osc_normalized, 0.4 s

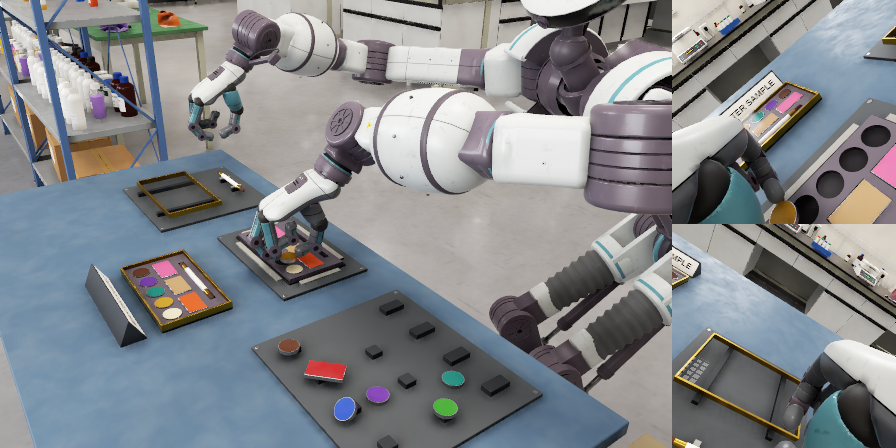R 872 -234 103, 1 1 -100, 95 32 1, 4, tips 24 41 133, 27 75 135, 8 54 93. L 757 197 23, 1 1 -100, -99 -15 -2, 12, tips 24 -35 133, 26 -78 135, 9 -56 78. Camera 834 1115 554, -15 -88 -45, -98 17 0

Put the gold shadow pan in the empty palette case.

[0.000, 0.001, 0.000, 0.000, 0.000, 0.000, 0.93, 0.000, 0.000, 0.000, 0.000, 0.000, 0.000, 0.000, 0.000, 0.000, 0.035, -0.086, -0.036, 0.000, 0.000, 0.000, 1.00, -0.005, 0.047, 0.018, -0.006, -0.037, 0.018, 0.000, 0.000, 0.000]
